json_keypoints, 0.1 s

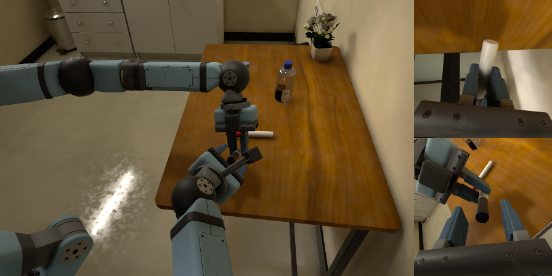R 621 -221 151, 81 43 -41, 20 -85 -48, 52. L 684 -182 120, -24 -42 -88, 63 -75 19, 17. Camera 347 -556 642, 40 60 -69, 80 -59 -5
{"right": {"points": [524.6, -272.3, 200.6, 614.0, -190.4, 168.8, 628.7, -251.7, 133.9]}, "left": {"points": [712.0, -131.4, 225.6, 695.2, -195.6, 123.9, 672.1, -168.2, 117.0]}}

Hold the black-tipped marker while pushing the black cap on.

{"right": {"points": [498.4, -282.0, 213.5, 587.5, -199.8, 181.8, 602.5, -261.1, 146.9]}, "left": {"points": [725.3, -127.4, 221.9, 706.1, -182.5, 116.6, 693.8, -167.1, 112.7]}}
